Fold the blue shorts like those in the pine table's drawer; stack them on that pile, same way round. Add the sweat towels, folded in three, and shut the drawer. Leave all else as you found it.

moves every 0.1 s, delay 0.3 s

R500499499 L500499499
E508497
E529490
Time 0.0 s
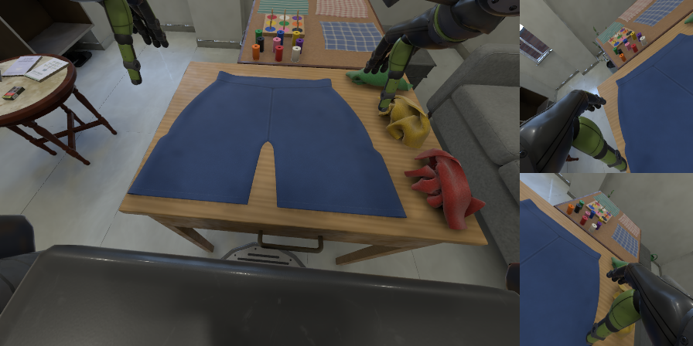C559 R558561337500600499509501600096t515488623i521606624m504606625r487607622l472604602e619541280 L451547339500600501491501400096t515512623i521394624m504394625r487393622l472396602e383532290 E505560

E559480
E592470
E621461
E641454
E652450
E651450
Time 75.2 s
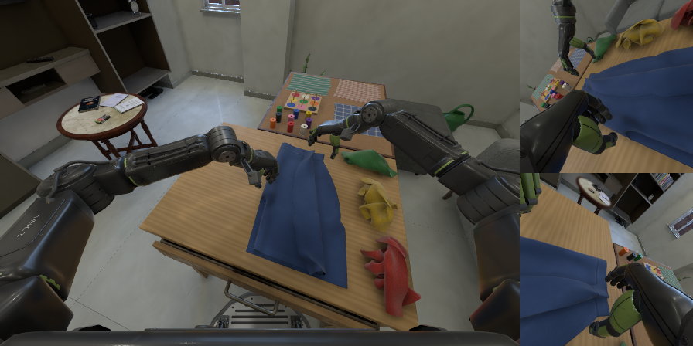C550 R553620375505600498429505570080t515499624i521594625m504594625r488595621l473594607e604572294 L505620338500600500411500454023t515472624i521434625m504435626r487434622l472433609e411578303 E500550

R482499480494490493500 L503507481500514500500t501491498i500506499m500503499
R483499480494490494500 L503507483500514500500t500502500i500499500m500499500
R482498480495489495500 L502507486499514500500i500497501m500499501
R483499480496489496500 L502508488499513500500t499506502
R484503480496489496500 L502509489500512500500
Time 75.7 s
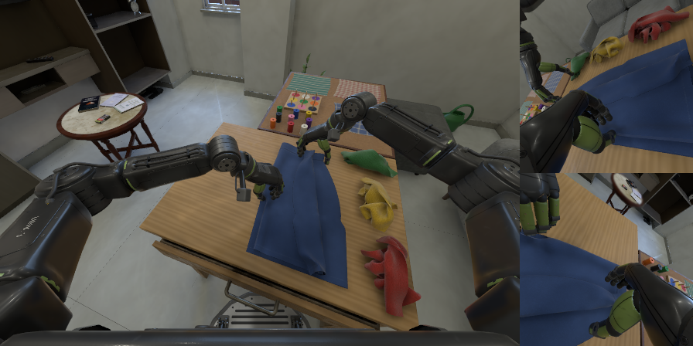C550 R544619365518598489420521555080t515499624i521594625m504594625r488595621l472596607e600569299 L507623329500600501403500477011t516464623i521440624m504437624r487435622l472433609e411578303 E500550

R485507481496490496500 L502511489500512500500
R486513481497490497500 L501512491500512500500
R486517481497489498500 L501513492500511500500
R488518483497490499500 L501513494500509500500
R490517486497491499500 L501512495500508499500
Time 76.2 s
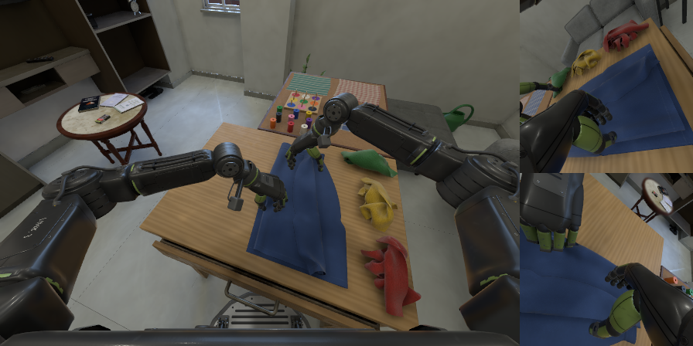C550 R536621355528595487412531537080t515499624i521594625m504594625r488595621l472596607e596570301 L508629323500600500400500501020t515471625i521436626m504436626r487435622l472433609e413581303 E500550

R493514489498493499500 L500509497500506500500
R495509492499496500500 L500506498500504500500
R498504495500498500500
R499501498
hold
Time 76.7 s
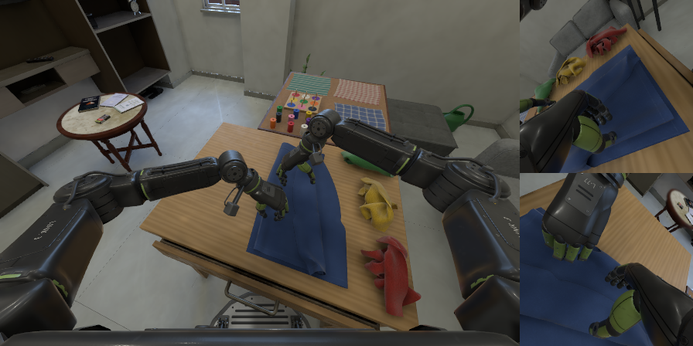C550 R531631347532594487408534520080t515499624i521594625m504594625r488595621l472596607e594574301 L509636321500600500401500517020t515471625i521436626m504436626r487435622l472433609e415584302 E500550

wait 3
R500499499 L500500499
hold
R500500499 L499501499
hold
R500500499 L499501499
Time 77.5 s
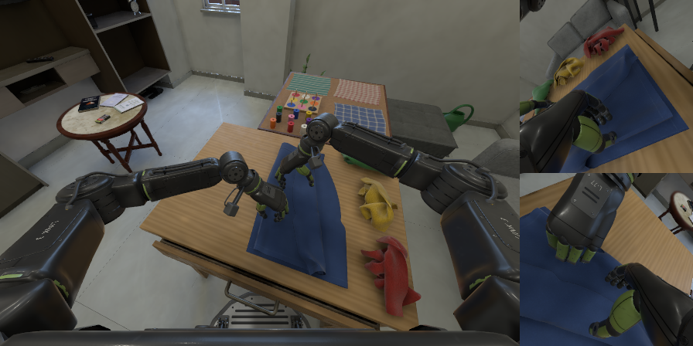C550 R531631347532594487408534519080t515499624i521594625m504594625r488595621l472596607e594575301 L509636321500600500401500517020t515471625i521436626m504436626r487435622l472433609e415584302 E500550

hold
L500500499
R500500499 L500500499
L500501499
R499500499
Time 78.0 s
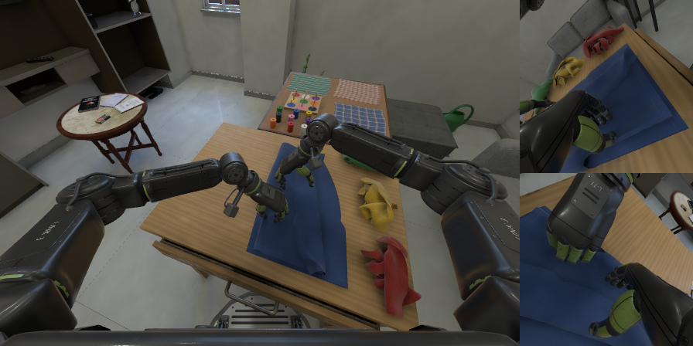C550 R531632347532594487408534519080t515499624i521594625m504594625r488595621l472596607e594575301 L509637321500600500401500517020t515470625i521436626m504436626r487435622l472433609e415585302 E500550

R499500500
L499500499
R500500499 Lt499502500
hold
R499500499
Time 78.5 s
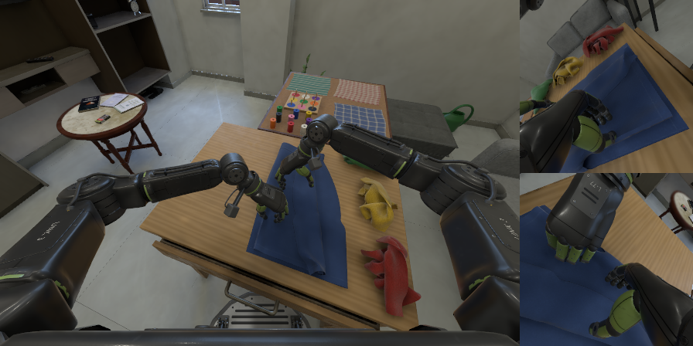C550 R531633347532594487408534519080t515499624i521594625m504594625r488595621l472596607e593575301 L509637321500600500401500517019t515470624i521436626m504436626r487435622l472433609e415585302 E500550

R499500499 L500500500
hold
L499500499
L499500499t499503501
hold
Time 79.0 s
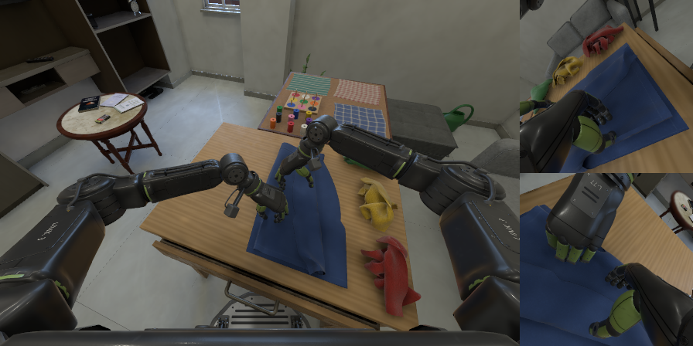C550 R531633347532594487408534519080t515499624i521594625m504594625r488595621l472596607e593575301 L509637321500600500401500517019t515470624i521436626m504436626r487435622l472433609e415585302 E500550

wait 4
R500500499
L500500499t500502500
L500501499
R499500499
Lt499501500
R499501499 L499500499
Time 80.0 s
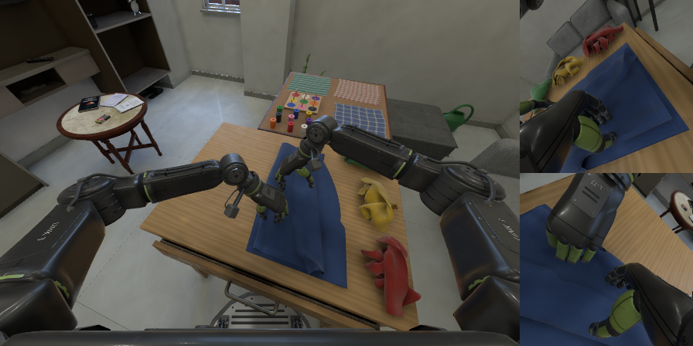C550 R531633347532594487408534519080t515499624i521594625m504594625r488595621l472596607e593576301 L509638321500600500401500517021t515471625i521436626m504436626r487435622l472433609e415585302 E500550

hold
R500500499 L499501499
hold
R500500499 L499501500
L499501500
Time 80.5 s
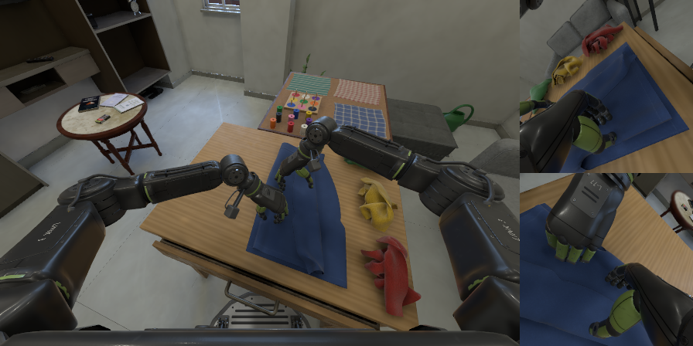C550 R531634347532594487408534519080t515499624i521594625m504594625r488595621l472596607e593576301 L509638321500600500401500517021t515471624i521436626m504436626r487435622l472433609e415586302 E500550

hold
R499500500
R499501500 Lt500501500
R500501499 L500501499t500500499m500499500
R500501499 Lt499500500
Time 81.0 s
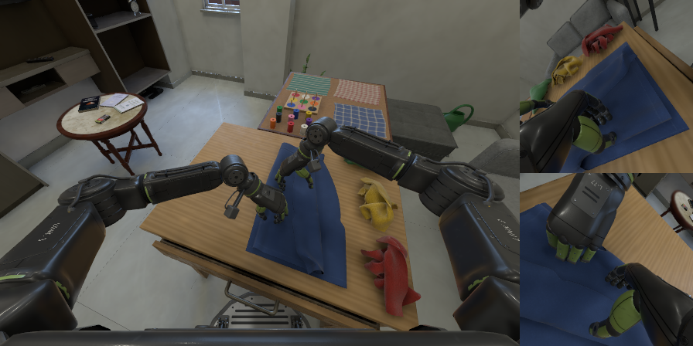C550 R531635347532594487408534519080t515499624i521594625m504594625r488595621l472596607e593576301 L509639321500600500401500517020t515471624i521436626m504436625r487435622l472433609e415586302 E500550

Lt499500500
R499500499 Lt500500501m500499500
hold
hold
R500499499
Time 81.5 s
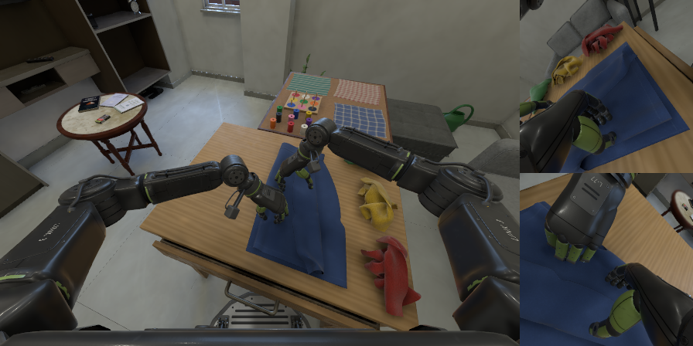C550 R531636347532594487408534519080t515499624i521594625m504594625r488595621l472596607e593576301 L509639321500600500401500517020t515471625i521436625m504436625r487435622l472433609e415586302 E500550

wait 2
R502499499
R505499498
R508499497
R510499497
R510499498
R510499498
R510499497 Lt501501500
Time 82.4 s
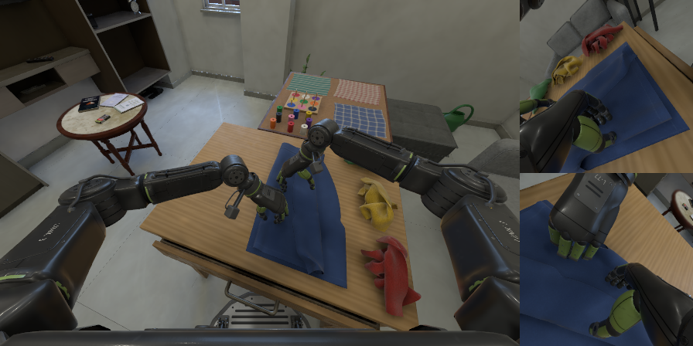C550 R534636346532594487408534519080t515499624i521594625m504594625r488595621l472596607e596576299 L509639321500600500401500517020t515470625i521436625m504436625r487435622l472433609e415586302 E500550

R510499497 Lt501501499i500500499
R510499497 Lm500499501
R511499497
R510499497 Li500499500r500505500l500504500
R510499497 Lt500494499i500502500m500501500
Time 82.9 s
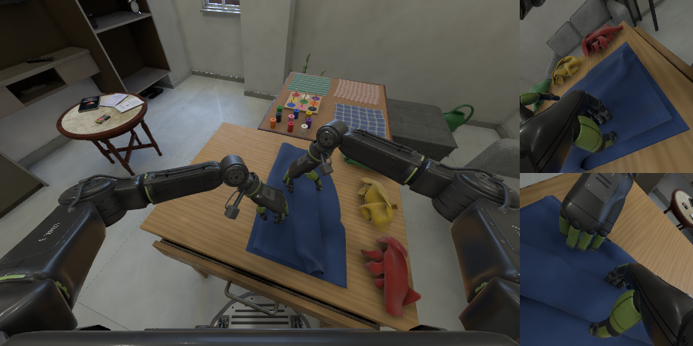C550 R539636346532594488408534519080t515499624i521594625m504594625r488595621l472596607e600576297 L509639321500600500401500517020t515471624i521436625m504436625r487435622l472433609e415586302 E500550

R510499497 Lt501487497i500505499m500503499
R510500497 Lt501483495i499508498m500504498
R510499497 Lt501489497l500501500
R510499497 Lt500498500i500502500m500502500r500501500l500502500
R511499497 Lt500505502i500499501m500500501r500502500
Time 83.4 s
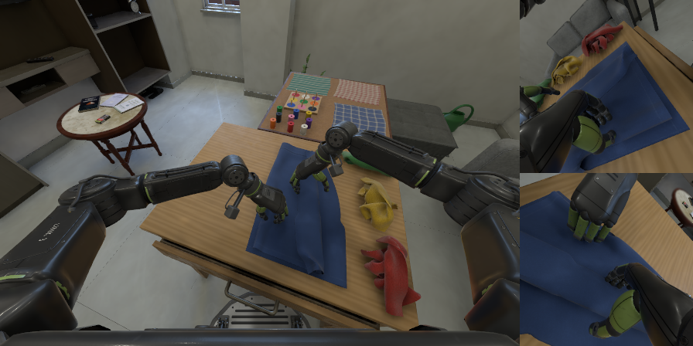C550 R545636344532594487408534519080t515499624i521594625m504594625r488595621l472596607e603576294 L509639321500600500401500517010t516463622i521438624m504437625r487440622l472437609e415586302 E500550

R510499497 Lt499507503i500498501l500502500
R508499497 Lt499506502r500502500l500502500
R507499498 Lt499505502i501497501
R505499498
R504499498 Lt500503501r500501500
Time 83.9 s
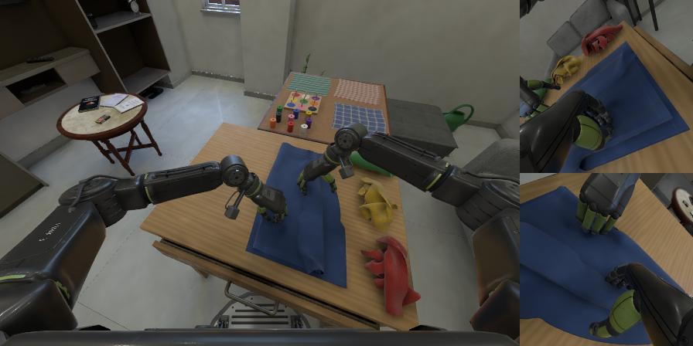C550 R551636343532594487408534519080t515499624i521594625m504594625r488595621l472596607e607575291 L509639321500600500401500517006t516462622i520442624m504439624r487442622l472440609e415586302 E500550

Li500498501m500500501l500501500
Lt500503501
hold
Lr500501500
R499499499501500500500
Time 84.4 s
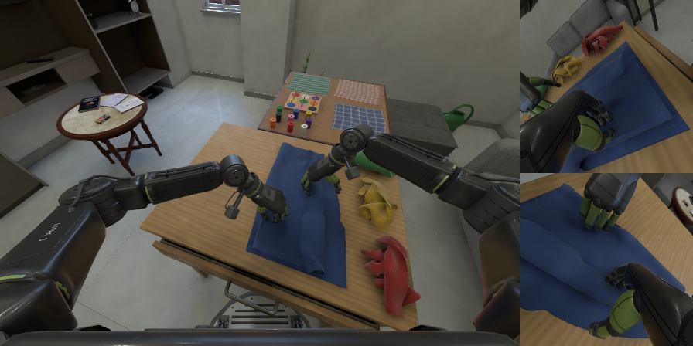C550 R553636343532594487408534519080t515499624i521594625m504594625r488595621l472596607e608575290 L509639321500600500401500517010t515465624i521440624m504439625r487443622l472442609e415586302 E500550

R501498499
R503498498
R506499498500500499500
R508499497499501498500
R510499496
R510498496500501498500
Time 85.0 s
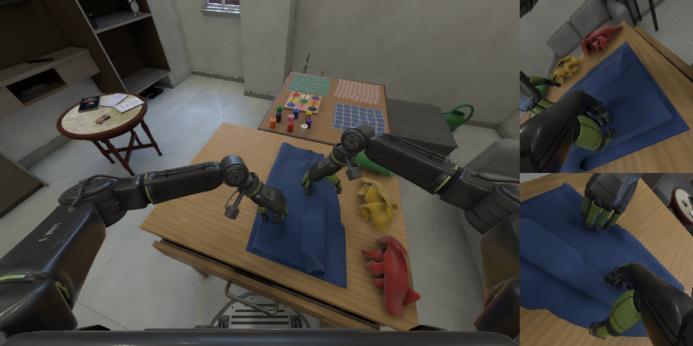C550 R554636342533594488408534519080t515499624i521594625m504594625r488595621l472596607e609575289 L509639321500600500401500517010t515465624i521440625m504439625r487444622l472442609e415586302 E500550

R510498496500501498500
R510498496500501498500
R510498495500501498500 Ll500501500
R510498495500501498500
R509499496499501498500
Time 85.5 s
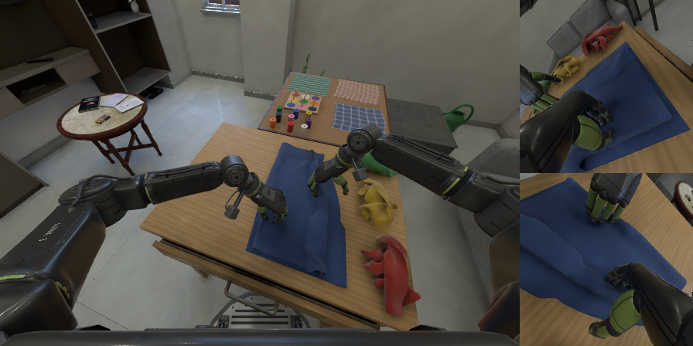C550 R560635341535593487410537521080t515499624i521594625m504594625r488595621l472596607e612574286 L509639321500600500401500517010t515465624i521440625m504440625r487444622l472442609e415586302 E500550

R510499496499501497500
R510498496499501497500e504494498
R510497496500501497500
R509497496500501497500
R510498495499501497500
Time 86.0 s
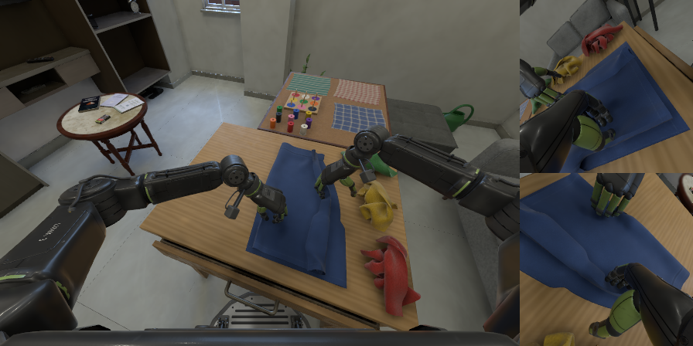C550 R566635339539591485412541522080t515499624i521594625m504594625r488595621l472596607e614572284 L509639321500600500401500517010t515465624i521440625m504440625r487444622l472443609e415586302 E500550

R510498495499501497500
R509498496499501497500
R509498496499501497500
R508498496499501497500
R506498497
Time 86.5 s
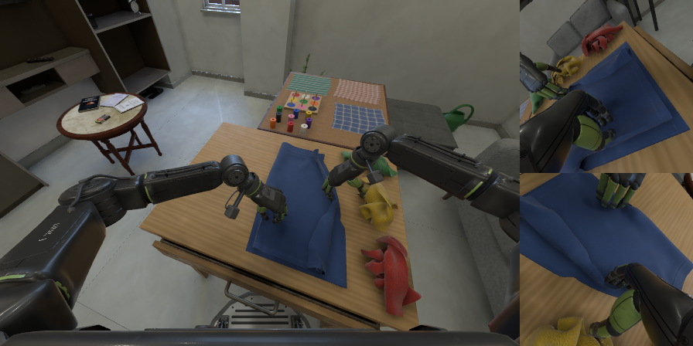C550 R572634337544588483415546523080t515499624i521594625m504595625r488595621l472596607e616570282 L509639321500600500401500517010t515465624i521440625m504440625r487444622l472443609e415586302 E500550

R504498498500500498500
R502498498
hold
hold
R499498499t500503500i500498500m500499500r500499500l500499500 L498499499
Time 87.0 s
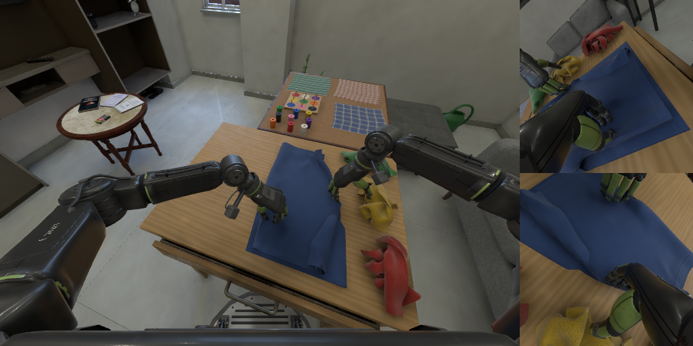C550 R575634335547587482417550524080t515499624i521594625m504594625r488595621l472596607e617570281 L509639321500600500401500517010t515465624i521440625m504440625r487444622l472443609e415586302 E500550

R497492498t500513500i500488500m500488500r500488500l500489503 L498495499t500503500i500497501m500498500r500498500l500497500
R494485497l500491502 L497489499t500510501i500491501m500492501r500490501l499491501
R490478495t500506500i500494500m500495500r500495500l500492501 L495483499t500515501i500486501m500486501r500483500l499486501
R487475493499501500500t500501500i500499500m500499500r500493500l500494500 L493479498t500514500i500487500m500487500l500484500
R484480491t501506500i500497500m500499500l500495500 L491480498499501500500r500490499l501488499
R482489490500501500500t500502500i500499500m500497500r500498500l500501500 L489484499r500493500l501492499
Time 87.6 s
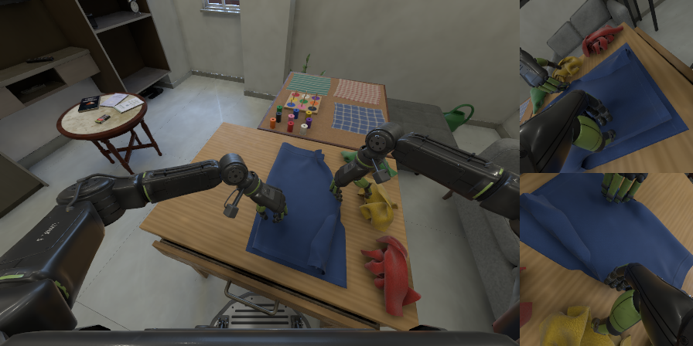C550 R574630335547587482417550524058t515510624i521583625m504584625r488584621l472586609e617568281 L508636321500600500401500517022t515471624i521434626m504434626r487438622l471436610e413584302 E500550

R481495486500502500500t500506500i500496500r500502500 L487487501498501499500
R479497483500503501500t500498500i500501500 L484489501497502498500r500498500
R477498481501504501500i500501500 L481490502497503498500
R476498478501504502500 L479491503496503498500
R476498477500504502500 L478491504495504497500
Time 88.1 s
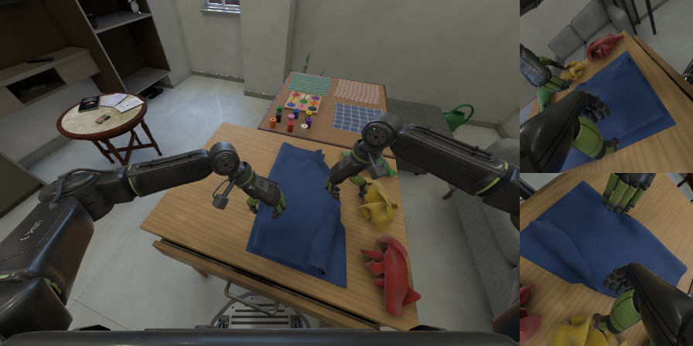C550 R564623328545587480417549526052t515515624i521580625m504582625r488582622l472584609e617567282 L502627321501600498402502519044t515483624i521424625m504424625r487423622l472421609e408580301 E500550

R476498477500505502500e498500502 L477492504494504496500
R476499477500505502500 L475494504494504496500
R477499477501504501500 L474494504494505497500
R480500478500503501500 L474494504494505497500
R483499481500502501500 L474495504494505497500
